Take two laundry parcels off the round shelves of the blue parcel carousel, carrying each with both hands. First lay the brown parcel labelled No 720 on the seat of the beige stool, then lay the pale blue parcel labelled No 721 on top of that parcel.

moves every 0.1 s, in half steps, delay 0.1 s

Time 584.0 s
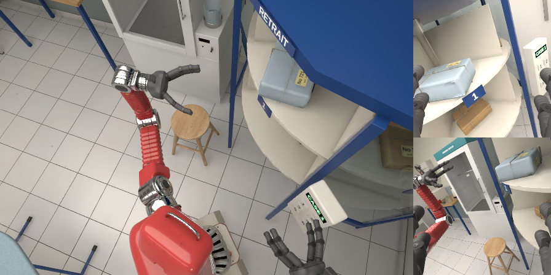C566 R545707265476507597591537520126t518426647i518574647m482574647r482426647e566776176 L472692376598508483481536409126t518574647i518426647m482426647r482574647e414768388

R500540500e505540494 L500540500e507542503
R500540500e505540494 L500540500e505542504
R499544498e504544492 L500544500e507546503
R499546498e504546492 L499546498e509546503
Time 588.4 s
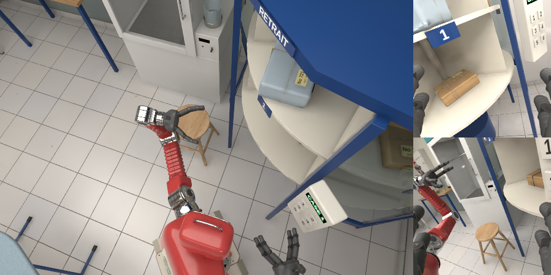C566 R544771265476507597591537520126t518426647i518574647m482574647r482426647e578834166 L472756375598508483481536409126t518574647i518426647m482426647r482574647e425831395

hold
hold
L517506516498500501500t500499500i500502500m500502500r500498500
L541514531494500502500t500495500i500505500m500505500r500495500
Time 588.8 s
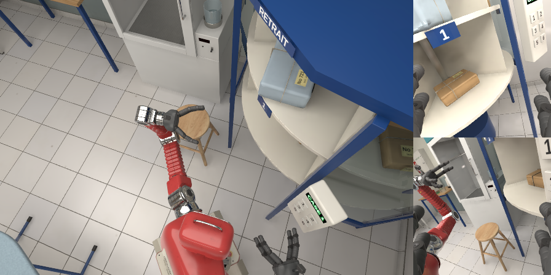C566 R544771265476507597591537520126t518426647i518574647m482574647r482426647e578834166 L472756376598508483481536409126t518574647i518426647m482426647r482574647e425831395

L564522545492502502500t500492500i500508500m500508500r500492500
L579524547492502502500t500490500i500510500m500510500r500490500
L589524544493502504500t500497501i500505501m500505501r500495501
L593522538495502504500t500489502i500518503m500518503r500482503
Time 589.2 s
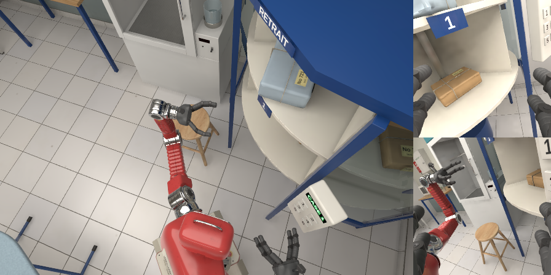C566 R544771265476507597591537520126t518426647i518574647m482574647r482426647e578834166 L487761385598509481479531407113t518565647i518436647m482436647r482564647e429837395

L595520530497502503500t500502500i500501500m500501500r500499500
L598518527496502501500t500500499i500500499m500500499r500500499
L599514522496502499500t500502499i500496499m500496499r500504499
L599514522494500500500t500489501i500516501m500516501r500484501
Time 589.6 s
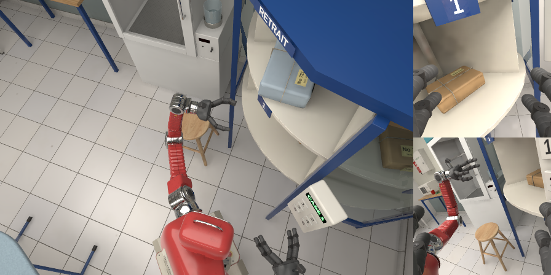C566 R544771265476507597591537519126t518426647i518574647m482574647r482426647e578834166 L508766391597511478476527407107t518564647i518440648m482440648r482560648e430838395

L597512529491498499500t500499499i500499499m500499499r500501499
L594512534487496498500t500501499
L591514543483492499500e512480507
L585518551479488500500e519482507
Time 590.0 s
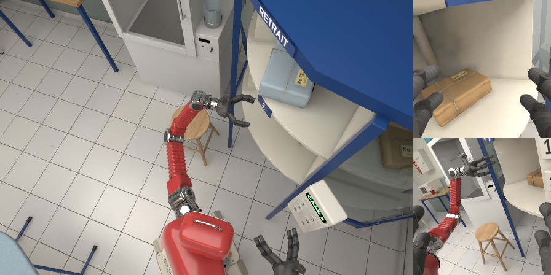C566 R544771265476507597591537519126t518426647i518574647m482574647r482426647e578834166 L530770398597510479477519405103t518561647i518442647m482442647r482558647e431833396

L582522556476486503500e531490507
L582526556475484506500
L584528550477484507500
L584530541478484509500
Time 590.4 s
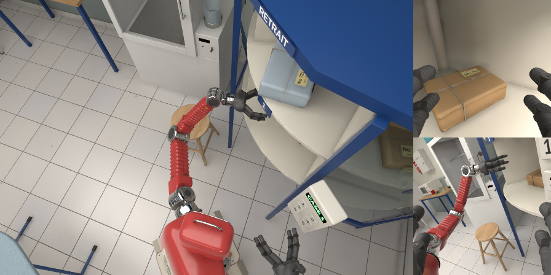C566 R544771265476507597591537519126t518426647i518574647m482574647r482426647e578834166 L549776410598511487486502401107t518562647i518439647m482439647r482561647e438830397

L586532534481486512500
L590532527483486513500
L594530521486484515500
L596528514490482516500
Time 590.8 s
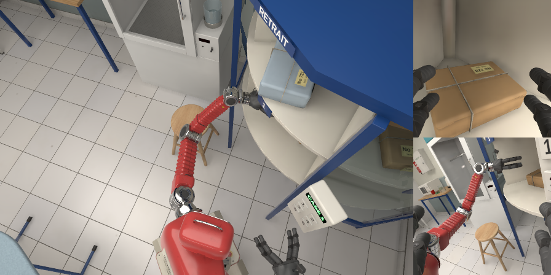C566 R544771265476507597591537519126t518426647i518574647m482574647r482426647e578834166 L568785417598520494497487401107t518562647i518439647m482439647r482561647e454830398

L595522511495482516500
L600518507498480515500
L601510503502478514500
L603504502507474515500
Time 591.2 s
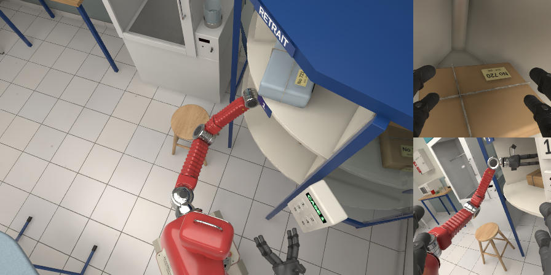C566 R544771265476507597591537519126t518426647i518574647m482574647r482426647e578834166 L590791420595531506511485402107t518562647i518439647m482439647r482561647e473826395

L602498504508472514500
L602498504512470511500
L590502506513470509500
L569508508511474507500
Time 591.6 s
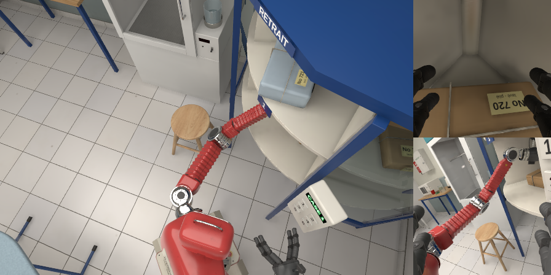C566 R544771265476507597591537519126t518426647i518574647m482574647r482426647e578834166 L612793421588539527531494405107t518562647i518439647m482439647r482561647e493816386

L547512509507480504500
L534516508505486503500
L518510505502492501500
hold
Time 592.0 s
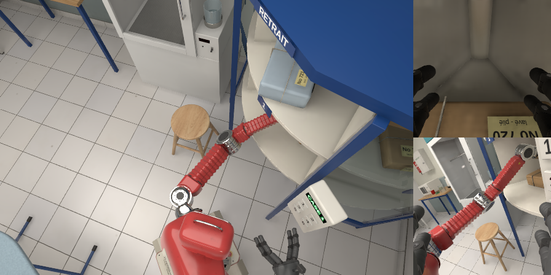C566 R544771265476507597591537520126t518426647i518574647m482574647r482426647e578834166 L622797423582541539543500410107t518562647i518439647m482439647r482561647e504812378

hold
hold
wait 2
L498494499
L498492499
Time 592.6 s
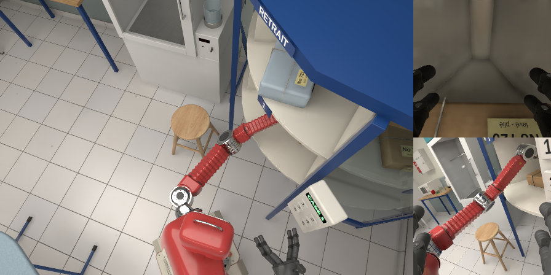C566 R544771265476507597591537520126t518426647i518574647m482574647r482426647e578834166 L622797423582541540544500410107t518562647i518439647m482439647r482561647e505811377

hold
hold
hold
L516504510
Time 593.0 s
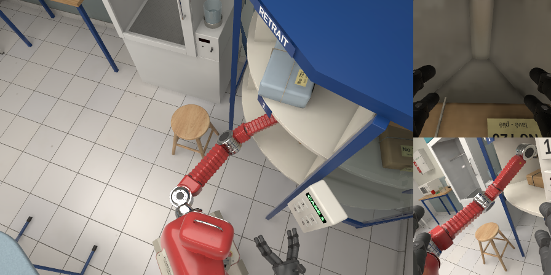C566 R544771265476507597591537520126t518426647i518574647m482574647r482426647e578834166 L622797423582541540544500410107t518562647i518439647m482439647r482561647e505811377

L531510520
L538520522
L533524519
L523530514
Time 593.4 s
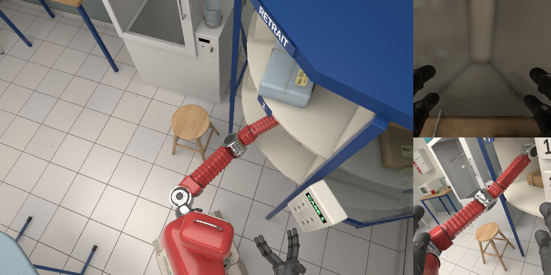C566 R544771265476507597591537520126t518426647i518574647m482574647r482426647e578834166 L629800427582541540543500410107t518562647i518439647m482439647r482561647e511807371

L510530505501498498500
L494524500500498500500
L481514493
L471504486497502505500
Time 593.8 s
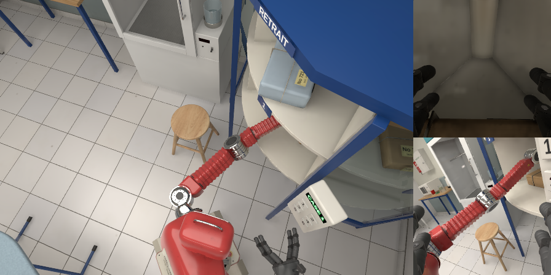C566 R544771265476507597591537520126t518426647i518574647m482574647r482426647e578834166 L630806428582541540544500410107t518562647i518439647m482439647r482561647e513808369

L466504485496504507500
L461506483495506510500
L456508478495510510500e466530531
L447508470495514512500r500501500
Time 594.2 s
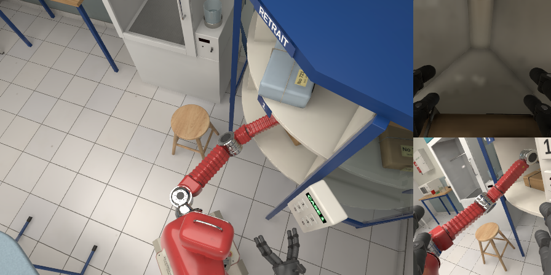C566 R544771265476507597591537520126t518426647i518574647m482574647r482426647e578834166 L624806424581545537541500409107t518562647i518439647m482439647r482561647e507813376

L439510466495520512500
L435512465495522512500
L431512467495522512500m500499500
L430512469497522511500
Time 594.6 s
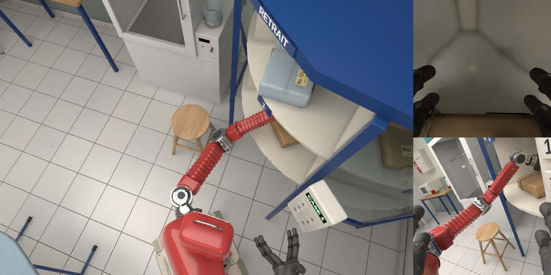C566 R544771265476507597591537520126t518426647i518574647m482574647r482426647e578834166 L611807417582552525529500404107t518562647i518439647m482439647r482561647e497819384

L429512474497520511500
L427514480499516509500
L424514485498514507500
L424514490498510507500
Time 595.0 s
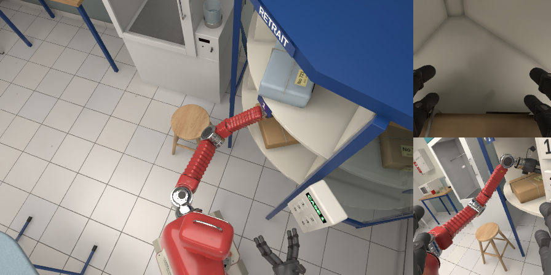C566 R544771265476507597591537520126t518426647i518574647m482574647r482426647e578834166 L596807411582556514517500401107t518562647i518439647m482439647r482561647e485822390

L424514492500506506500
L434514495499504504500
L448514499
L461514502
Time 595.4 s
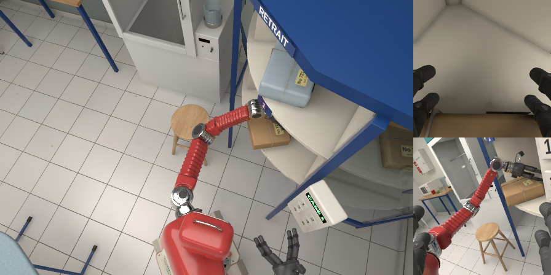C566 R544771265476507597591537520126t518426647i518574647m482574647r482426647e578834166 L582807409581558511513500401107t518562647i518439647m482439647r482562647e472824395

L473514502
L484514501
hold
hold
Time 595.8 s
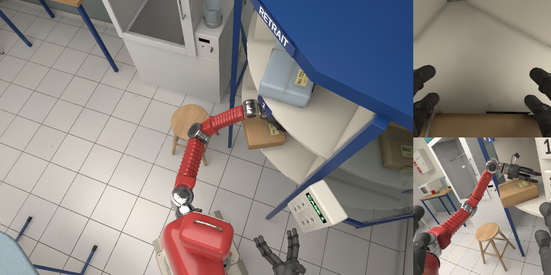C566 R544771265476507597591537520126t518426647i518574647m482574647r482426647e578834166 L577807409581558511513500401107t518562647i518439647m482439647r482562647e467825396

hold
R495500512500498494500t500503500i500497500m500497500r500503500 L489514505501498502500t500503500i500496500m500495500r500504500
R492504521503496489500t500505500i500495500m500495500r500505500 L479514506501494502500t500504500i500495500m500493500r500506500
R491508532504494484500 L471514509499490502500m500492500r500506500
R492512536502494480500t500504500i500496500m500496500r500504500 L469514509499488502500m500492499r500506500
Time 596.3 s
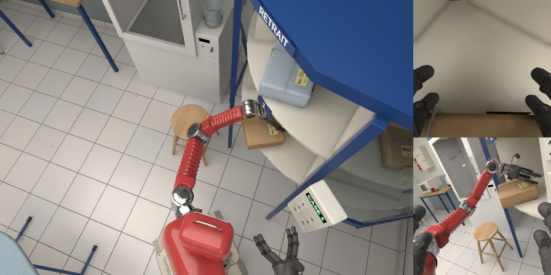C566 R544772267475507597592533521126t518429647i518571647m482571647r482429647e579834169 L576807409581558512515500401112t518564646i518436647m482438647r482564647e465825397

R491514540504494478500i500499500m500499500r500501500 L471514509499490502500m500492498r500505499
R489514541504494478500t500505501i500491502m500491502r500509502 L475510508498492501500m500492497r500505499
R487516540504494478500t500499500i500500499m500500499r500500499 L483492512
R488516537504494478500t500499500i500499500m500499500r500501500 L485470519m500492497
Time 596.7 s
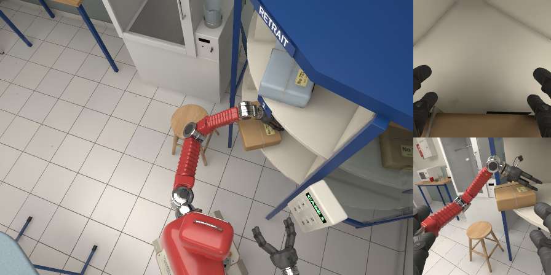C566 R542775275472509596595518527117t518433647i518567647m482567647r482433647e581836177 L570807411579558518522500402116t518566646i518434646m482436648r482566647e460825398

R488518537504494478500t500507502i500490502m500490502r500510502 L468442531r500502499
R488518535504496480500t500500499i500501499m500501499r500499499 L445428538m500502500r500498499
R486520538504496478500t500503501i500495501m500495501r500505501 L429432543498506494500m500505501r500497500
R488520535504496478500t500496498i500506498m500506498r500494498 L428448539495512489500
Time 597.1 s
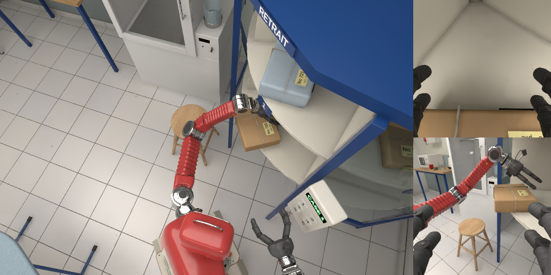C566 R540779284469511595595501531106t518437648i518560648m482560648r482440648e582837184 L563798417579559518522500402116t518566646i518434646m482429645r482569646e459820398

R488522537506496477500 L433462533491520484500m500503501
R488522535506496477500t500498499 L441470524489526478500
R489522533504498480500 L448478520489526476500r500499500e460516500
R489524533504498480500 L446480516489526476500
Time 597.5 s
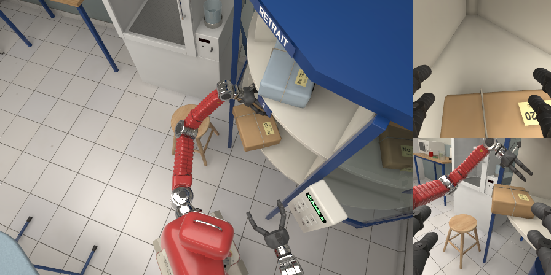C566 R538785292468513594593484534115t518434647i518565647m482565647r482435647e583839190 L550789424587550503508492401116t518566647i518434646m482434646r482567646e448819399

R487526533506498477500i500501500m500501500r500499500 L449482511487528477500
R489524533506498477500 L450484509487526477500
R491524532506498477500 L452488506486526475500
R490524530506498479500 L453490504484526476500
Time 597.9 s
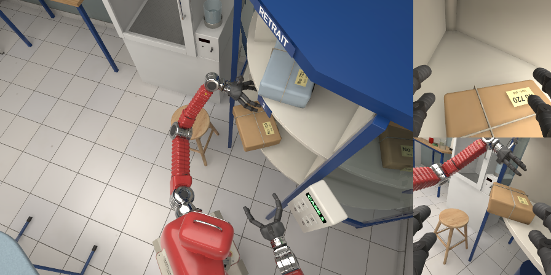C566 R535790299469515594588468534116t518434647i518566647m482566647r482434647e583841195 L539785426592533481486483402116t518566647i518434646m482434646r482566646e441823398

R490526530506498479500 L454492499483526478500
R490526528506498477500 L455494495483524478500
R490526528506500477500 L451496492482524476500
R490524528506500479500 L453498491482524476500
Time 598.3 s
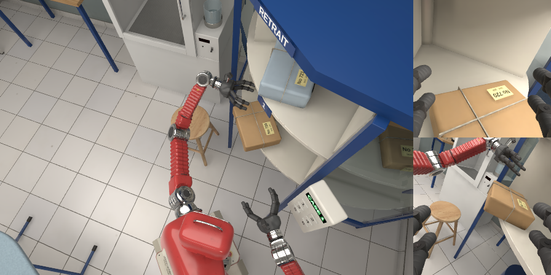C566 R534796306470516594581452534117t518434647i518566647m482566647r482434647e582843199 L529783426591513461465476410116t518566647i518434646m482434646r482566646e438827398

R492526530506500479500 L454502487480524477500
R494526529506500479500 L455504482479524479500
R493524525508500479500 L454506479477522480500
R493524525508500477500 L452510473475520480500
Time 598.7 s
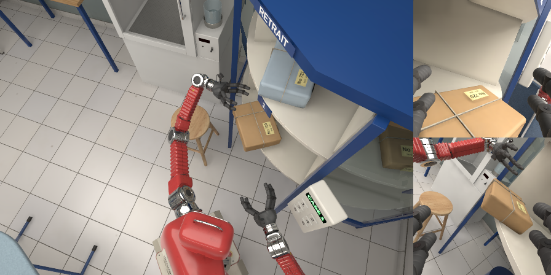C566 R532802312472516595573439532117t518434647i518566647m482566647r482434647e581846203 L519783423584491446446471421116t518566647i518434646m482434646r482566646e437835396

R494524527508502479500 L451516471471518482500
R494522527508502479500 L451520469469516482500
R496522526508502479500 L453526464467514487500
R496522526508502479500 L455530462466510492500
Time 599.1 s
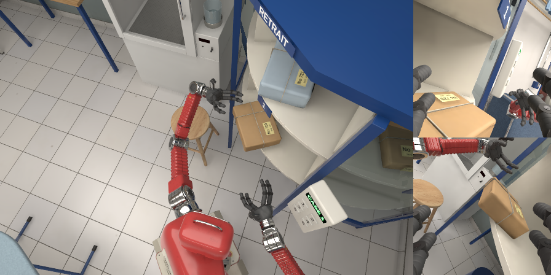C566 R532808318475514596561426527117t518434647i518566647m482566647r482434647e580849206 L508785417573468440432465436116t518566647i518434646m482434646r482566646e435850391

R496522526508502479500 L459536462463506497500
R498520528508504479500 L464540463463502503500
R499518530509504481500 L471544467464498507500
R499516530509504481500 L477544472466494511500
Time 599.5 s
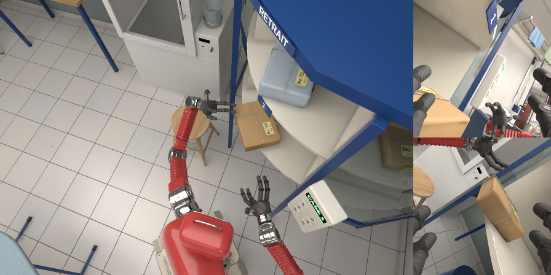C566 R531813325479512597549415521117t518434647i518566647m482566647r482434647e578852210 L499793410571451449429450450116t518566647i518434646m482434646r482566646e430869379

R501514531509504481500 L484544476469492514500
R500514534509504481500 L491542478470492518500
R501510537511504480500 L496540480470492519500
R502508539511506480500 L499538484470490519500
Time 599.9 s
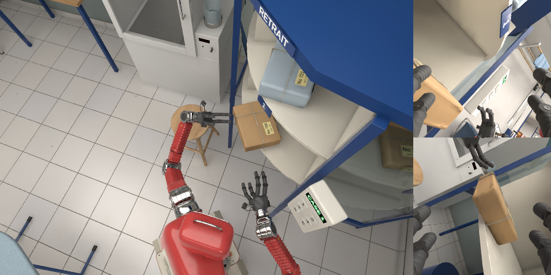C566 R532817332484509598536408514117t518434647i518566647m482566647r482434647e576855214 L496803405579448466438432460116t518566647i518434646m482434646r482566646e419880365

R501504544511506480500 L504536486471488521500
R501502546509506481500 L507532489473488521500
R500500548509508481500 L511530488473488523500
R496498547509508481500 L514528490473488523500
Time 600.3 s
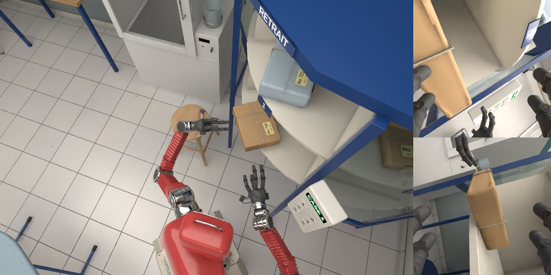C566 R533819342488504599522403506117t518434647i518566647m482566647r482434647e573858221 L497812403589456484453416473116t518566647i518434646m482434646r482566646e407882355

R495498545507510481500 L519526492473488523500
R495500539503512482500 L522520495473490523500
R495502531502512485500 L524514497477490520500
R496504520502510487500e490502522 L522508497480490517500
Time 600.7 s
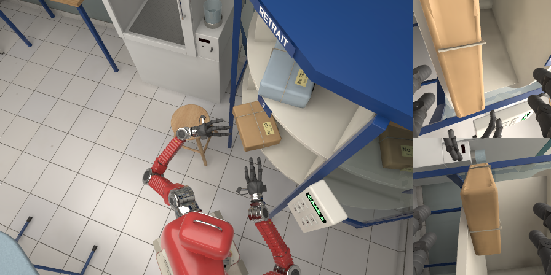C566 R532819351496500600508400501117t518434647i518566647m482566647r482434647e569859230 L502818402596471499471405487116t518566647i518434646m482434646r482566646e394874351

R500506513501508489500e494502514 L521506500484492515500
R498502507500508492500 L518502499489496512500
L510498499
L502496499498498501500
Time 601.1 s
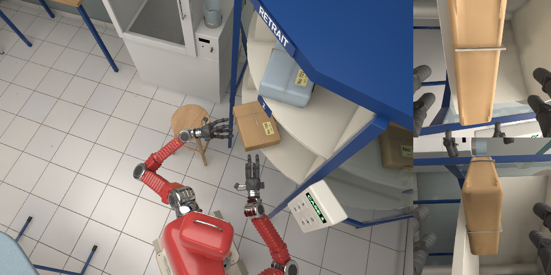C566 R532820355503500600500400500117t518434647i518566647m482566647r482434647e567860234 L506820402598482507482402498116t518566647i518434646m482434646r482566646e386862355

hold
hold
hold
hold
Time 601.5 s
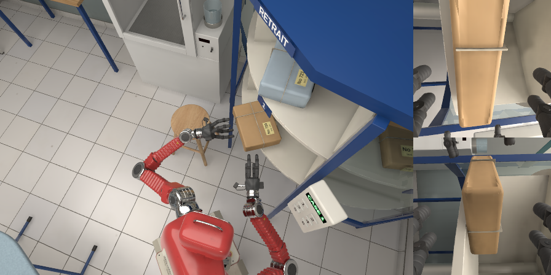C566 R532820355503500600500400500117t518434647i518566647m482566647r482434647e567860235 L507820402598483508483402499116t518566647i518434646m482434646r482566646e385861355

R500496500
hold
R498496499
R498496499
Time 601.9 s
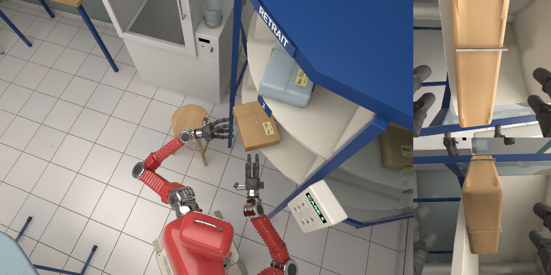C566 R532820355503500600500400500117t518434647i518566647m482566647r482434647e567860235 L507820402598483508483402499116t518566647i518434646m482434646r482566646e385861355

hold
hold
R497498511t500504500i500496500m500496500r500504500 L511498501t500497500i500504500m500504500r500496500
R494498523t500506500i500495500m500495500r500505500 L522498504501502502500t500495500i500505500m500505500r500494500
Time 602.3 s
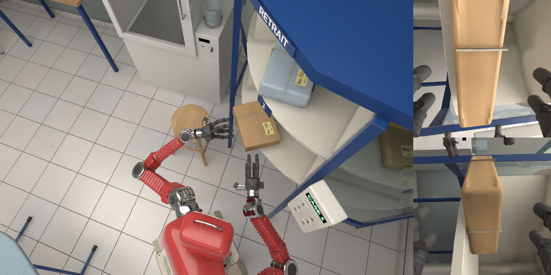C566 R532820355503500600500400500117t518434647i518566647m482566647r482434647e567860235 L507820402598483508483402499116t518566647i518434646m482434646r482566646e385861355

R495498533i500495500m500495500r500505500 L531498505i500505500m500505500
R497498537i500495500m500495500r500505500 L533498505501502502500t500497500i500505500m500505500r500495500
R495496539t500501500i500495500m500495500r500505500 L537496505t500498500i500505500m500505500r500494500
R497498539t500501500i500495500m500495500r500505500 L537498505500502500500t500498500i500505500m500505500r500494500
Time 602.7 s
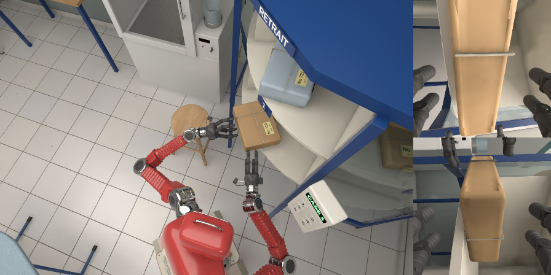C566 R532820361503500600500400500105t518440647i518561647m482561647r482439647e564859240 L513820403598484507484401498105t518561647i518439647m482439646r482560646e388858361

R498498536t500502500i500495500m500495500r500505500 L537496503500502500500t500497500i500505500m500505500r500494500
R498498536t500503500i500495500m500495500r500505500 L534496502t500497500i500505500m500505500r500494500
R497496530t500504500i500495500m500495500r500505500 L528498502t500497500i500505500m500505500r500494500
R499496523t500504500i500495500m500495500r500505500 L521498502t500496500i500505500m500506500r500494500
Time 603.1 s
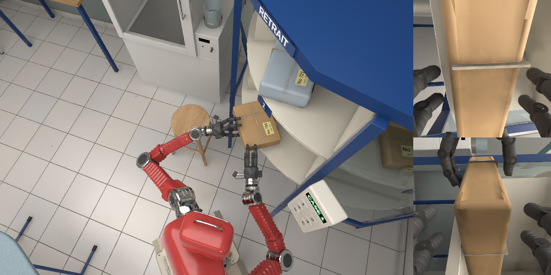C566 R531820370503500600500400500097t518442647i518555647m482555647r482445647e562857246 L521820403599484506484401499096t518558647i518445646m482445646r482553646e392855368

R499498517t500504500i500495500m500495500r500505500e499490509 L516496499t500496500i500506500m500506500r500494500
R499498511t500504500i500495500m500495500r500505500 L510496499t500496500i500505500m500506500r500494500
R497496505t500504500i500495500m500495500r500505500 L506496498t500496500i500505500m500506500r500494500
Rt500504500i500495500m500495500r500505500 L502498499t500496500i500505500m500505500r500495500
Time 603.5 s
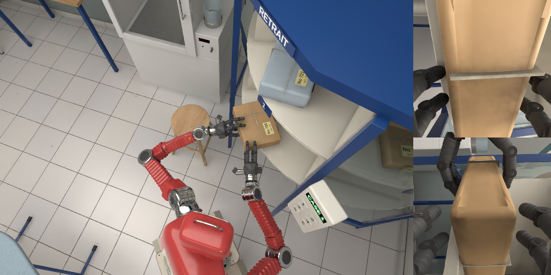C566 R532820374503500600500400500087t518446647i518549646m482549646r482451646e561855248 L525820404599484506484401499085t518553647i518452646m482452646r482546646e394853371

Rt500504500i500495500m500495500r500505500 Lt500495500i500505500m500505500r500495500
Rt500504500i500495500m500495500r500505500 Lt500495500i500505500m500505500r500500501
Rt500504500i500495500m500495500r500505500 Lt500495500i500505500m500505500
Rt500504500i500495500m500495500r500505500 Lt500496500i500505500m500505500
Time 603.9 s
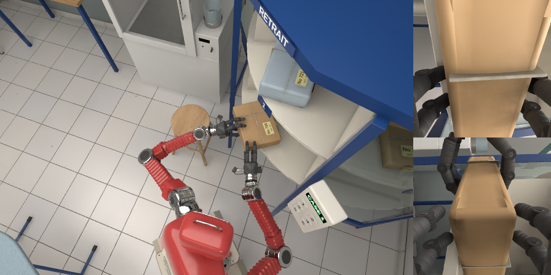C566 R531820374503500600500400500076t518451647i518544646m482544646r482456646e561855248 L526820404599484506484401499075t518548647i518457646m482458646r482543646e394853371

Rt500504500i500499500m500499500r500505500 Lt500496500i500505500m500500501
Rt500504500r500501500 Lt500499500i500501500m500501500r500500499
R500494500t500505500r500499500 L498492499t500489499i500516498m500516498r500484498
R500490500t500505500r500499500 L498488499t500478497i500531493m500533492r500468494
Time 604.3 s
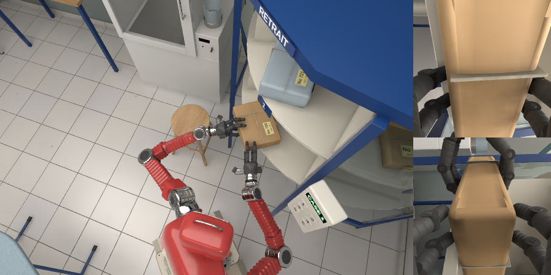C566 R531820374503500600500400500070t518456647i518542647m482542647r482458647e561855248 L526820404599484506484401499069t518544647i518459646m482459647r482545647e394853371

R498484499t500501500 L498484499500500500500t500470493i500543486m500543485r500458488
R498480499502498499500t500510499i500485498m500485498r500517498 L498480499t500473494i500544486m500544485r500461489
R498482499t500522496i500469493m500469493r500533493 L498480499
R499486498t500531492i500459487m500459487r500544486 L499482498i500543486
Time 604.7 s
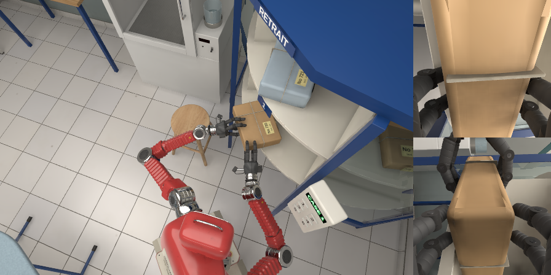C566 R531818374503500600500400500067t518458647i518541646m482540646r482457646e561854249 L526819404599485506485401500064t519540646i518459646m482460646r482540646e394850372

Ri500460488m500461488r500543487 Lm500543486
Rt500529493
hold
Rm500461488
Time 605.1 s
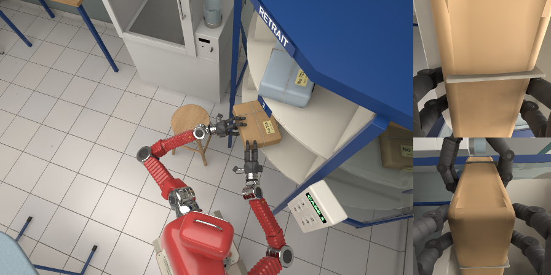C566 R532817374502500600500400500063t518460646i518539646m482539646r482459646e562853249 L526817404599486506486401500064t519540646i518459646m482460646r482540646e393848373

R497494497 L497490497
R497486497 L495482497
R493476498502500499500 L493472498505500496500
R481472493504498499500 L479466494505498496500
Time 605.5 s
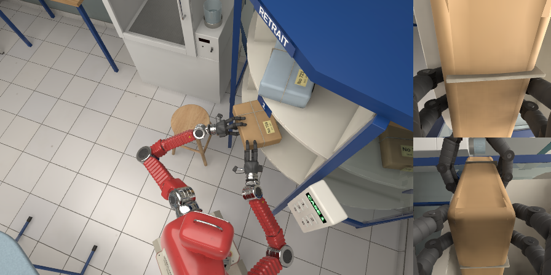C566 R531816374502500600500400500063t518460646i518539646m482539646r482459646e562853249 L526816404599486506486401500064t519540646i518459646m482460646r482540646e393847373

R465474488504496499500 L460466487505496494500e470494476
R449478482503494497500 L442472480505492494500e457504457
R437484479501492498500 L428480476505492494500e452518439
R430492475500492500500 L418488473503492495500e451534423
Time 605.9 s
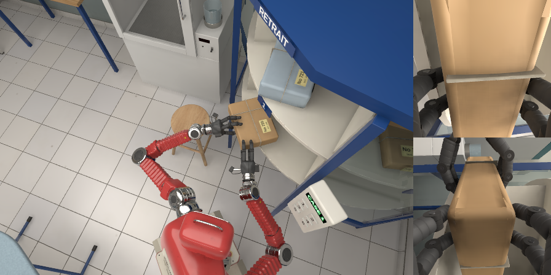C566 R525811373500497600499400497063t518460646i518539646m482539646r482459646e561852251 L518811402598485509485401497064t519540646i518459646m482460646r482540646e387845369

R425500475500490500500 L416498471501490498500e459544412
R426516477500490500500 L417512475501490498500e468560403
R429530480500490500500 L418526479503492495500e481574395
R438546488500492500500 L430542484503492495500e498582398
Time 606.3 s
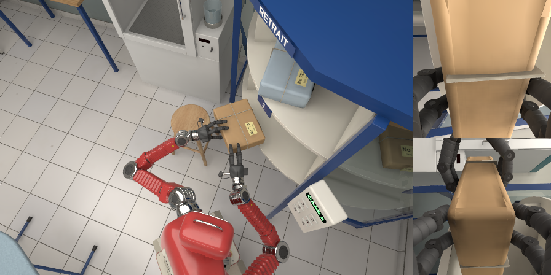C566 R509812368492497600500400497063t519460646i518539646m482539646r482459646e557855253 L500812397598485516486401496064t519540646i518459646m482460646r482540646e376851350

R447562491500492500500 L440558489503492495500
R459576496500494500500 L453572496
R471578502499496498500e477550478 L467576502501496498500
R481584506499496498500e478546475 L476582505
